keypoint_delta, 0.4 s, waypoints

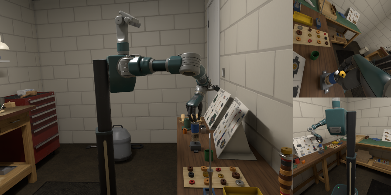R 269 330 1316, 0 100 0, -75 1 -66, 17, tips 23 34 122, 24 61 124, 6 71 126, -10 41 57, -22 42 51. Base. Camera 515, -1 14 99, 100 5 0

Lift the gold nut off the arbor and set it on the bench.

R498500502520499518480500483t492484503i500515502m500504499r500499506l500498506 B500500500
